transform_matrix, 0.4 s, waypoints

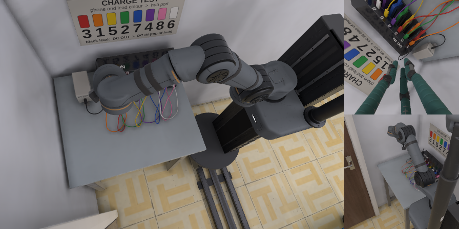R 655 -189 271, 0 -70 -71, 0 71 -70, 22. Base. Camera 678 267 960, -27 -32 -91, -94 30 17
matrix: -1.000 0.003 0.002 0.655 0.000 0.711 -0.703 -0.189 -0.004 -0.703 -0.711 0.271; gripper: 0.022
base: 0.000 0.000 0.000

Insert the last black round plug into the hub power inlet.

done
